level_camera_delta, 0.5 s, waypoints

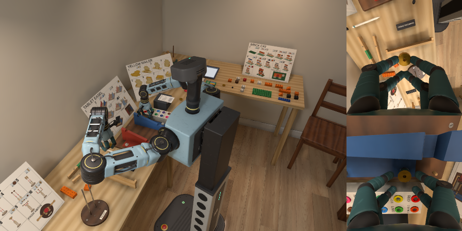R -184 1163 1406, 0 100 2, -94 -1 35, 41, tips 18 -28 131, 19 29 131, -19 25 131, -19 -25 131. L -331 951 894, 0 100 0, 79 0 -61, 19, tips 18 18 131, 19 -17 129, -19 -5 130, -19 5 130. Base. Camera 1212, 1 64 77, 100 -1 0

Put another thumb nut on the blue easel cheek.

R512470498500500500496t500502500i500498500m500501500r500499500 L506524533500496500485t500471485i500542469m500536469r500463469
